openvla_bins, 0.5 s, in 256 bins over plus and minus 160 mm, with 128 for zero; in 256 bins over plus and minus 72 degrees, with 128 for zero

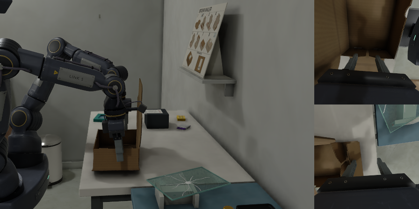R -120 158 1102, 8 97 23, 10 22 -97, 63. L -163 96 1433, -1 97 23, -100 1 -7, 54. Base. Camera 496, 3 -97 -22

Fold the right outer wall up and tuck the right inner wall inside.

124 107 194 131 134 102 146 128 128 128 128 128 128 128 128 128 128
